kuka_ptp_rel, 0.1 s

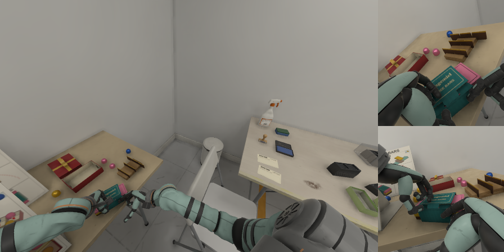R joints 14 15 -30 98 56 -41 50, 435 29 29, -7 86 -50, 100 8 0, 49, tips 12 -3 104, 13 81 105, 5 36 63. L joints 69 47 -85 107 52 -71 123, 481 79 42, -5 -24 -97, -99 -8 8, 13, tips 14 -21 91, 14 -57 91, 5 -37 63. Torso joints 271. Base. Camera 118 -49 616, 67 -47 -58, -54 -84 5

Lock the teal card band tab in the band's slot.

R: GRIP(51.0)
L: PTP_REL {A1 -0.06, A2 -0.14, A3 -0.01, A4 -0.04, A5 -0.08, A6 -0.09, A7 0.11}
L: GRIP(13.1)
L: SET_index({index_x -0.7, index_y -0.9, index_z 0.5})
